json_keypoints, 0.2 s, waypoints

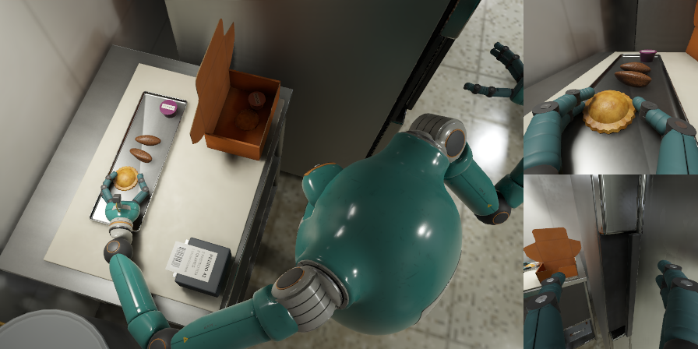R 8 -502 288, 100 0 -7, 0 -100 0, 126, tips 0 -75 146, 12 74 147, -12 74 147. L 623 255 32, 69 -69 -23, -72 -68 -12, 60, tips 0 40 145, 12 -30 146, -12 -45 147. Base. Camera 28 383 1186, 24 -31 -92, -78 -63 1
{"right": {"points": [-112.0, -501.5, 296.8, 7.9, -428.9, 287.9, 7.5, -575.0, 288.4], "thumb": [0.0, -74.9, 145.6], "index": [11.5, 73.6, 146.7], "middle": [-11.5, 73.6, 146.7]}, "left": {"points": [540.1, 337.3, 59.4, 593.7, 227.3, 27.2, 651.4, 281.7, 36.8], "thumb": [0.0, 39.6, 145.1], "index": [11.5, -30.2, 145.8], "middle": [-11.5, -44.6, 146.5]}, "base": [0.0, 0.0, 0.000]}

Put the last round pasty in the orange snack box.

{"right": {"points": [-112.3, -501.7, 296.8, 7.7, -429.0, 287.9, 7.2, -575.1, 288.5]}, "left": {"points": [537.1, 338.4, 84.1, 594.5, 233.5, 50.4, 641.9, 276.3, 59.3], "thumb": [0.0, 31.0, 144.2], "index": [11.5, -29.6, 145.8], "middle": [-11.5, -34.4, 145.7]}, "base": [0.0, -0.1, 0.000]}
